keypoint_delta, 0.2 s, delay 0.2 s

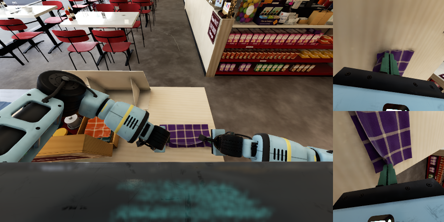R 231 596 279, 0 86 50, 2 -50 86, 2. L -28 596 278, 1 92 38, 1 -38 92, 2. Base. Head 0 52. Camera 625, 0 78 62, 100 0 0

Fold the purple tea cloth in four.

R500499500500498504499502496 L500499500 B500500500 E499500
